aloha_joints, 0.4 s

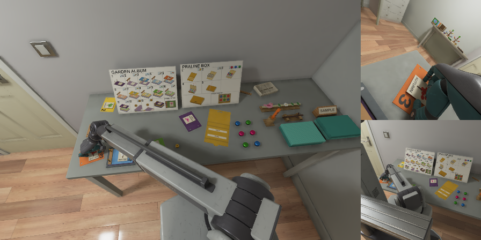R joints -48 74 209 37 -57 -72, 447 600 0, 0 0 -100, -25 97 0, 26, tips 16 17 107, 16 80 106, 6 36 86, -9 31 79, -18 32 70. Torso joints 675. Base. Camera 25 164 864, 57 -7 -82, -12 -99 0
[-0.844, 1.285, 0.209, 0.643, -0.987, -1.257, 0.28, 0.016, 0.017, 0.107, 0.016, 0.080, 0.106, 0.006, 0.036, 0.086, -0.009, 0.031, 0.079, -0.018, 0.032, 0.070, 0.675, 0.000, 0.000, 0.000]

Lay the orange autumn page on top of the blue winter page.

[-0.844, 1.288, 0.209, 0.639, -0.990, -1.255, 0.25, 0.017, 0.021, 0.105, 0.015, 0.079, 0.106, 0.006, 0.036, 0.087, -0.009, 0.031, 0.078, -0.018, 0.032, 0.071, 0.675, 0.000, 0.000, 0.000]
